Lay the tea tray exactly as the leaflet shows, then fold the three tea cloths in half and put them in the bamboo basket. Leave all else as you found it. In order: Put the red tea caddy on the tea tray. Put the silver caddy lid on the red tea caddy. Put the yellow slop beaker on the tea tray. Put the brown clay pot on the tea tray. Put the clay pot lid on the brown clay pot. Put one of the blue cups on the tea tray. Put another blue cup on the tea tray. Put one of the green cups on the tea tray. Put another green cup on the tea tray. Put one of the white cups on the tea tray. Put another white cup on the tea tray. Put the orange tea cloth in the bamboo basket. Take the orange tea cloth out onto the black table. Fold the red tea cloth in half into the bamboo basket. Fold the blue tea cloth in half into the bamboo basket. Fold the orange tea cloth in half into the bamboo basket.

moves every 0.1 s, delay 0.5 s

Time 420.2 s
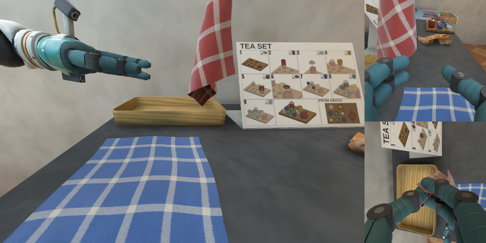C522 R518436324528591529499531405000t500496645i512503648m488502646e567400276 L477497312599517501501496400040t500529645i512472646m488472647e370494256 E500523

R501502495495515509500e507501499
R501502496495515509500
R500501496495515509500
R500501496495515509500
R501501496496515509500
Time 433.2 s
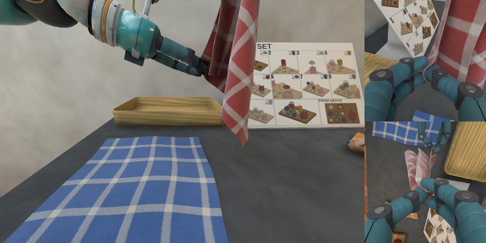C523 R520443315500600500471500596000t500496645i512502648m488503646e579407275 L507499318589537526528500404000t500505646i512495648m488496647e383475278 E500523

R500500502500486500500 L489493501498502506500
R500500502500485500500 L488493501498502506500
R500500502500485499500 L488492502498501506500
R500501502500484500500 L489492501499501506500
R500501502500484500500 L489492501499502506500
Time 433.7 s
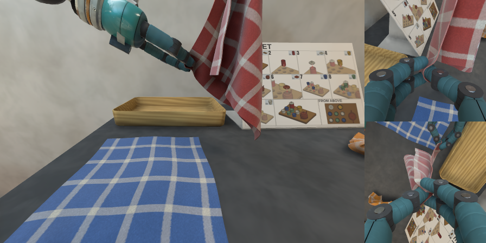C523 R520443315500600500448500585000t500496645i512502648m488503647e578409277 L501496319585547523526500403000t500505646i512495648m488496647e381468276 E500523

R500501502500484500500e499502501 L488491502498502507500
R500501503500483500500 L488491502498502507500e500487499
R500501502500483500500 L488492501498502507500
R500500502501483500500 L489491502499502507500
R500502503500483500500 L489491502499502507500
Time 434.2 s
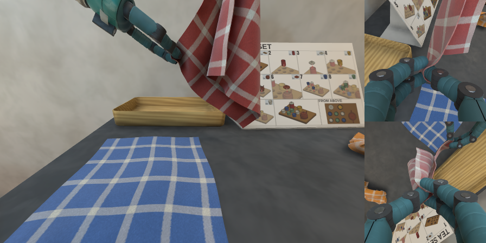C523 R520444317500600500425500566000t500496645i512501648m488504647e578412279 L494492319580557519523500403000t500505646i512495648m488496647e380463275 E500523

R499502502500483500500 L489490502498501507500
R500502502500482500500 L489491502498501508500
R500502502500482500500 L489491501499502508500
R500502503500483500500 L490491502499502507500
R500502503500482500500e500502501 L490490502498502507500
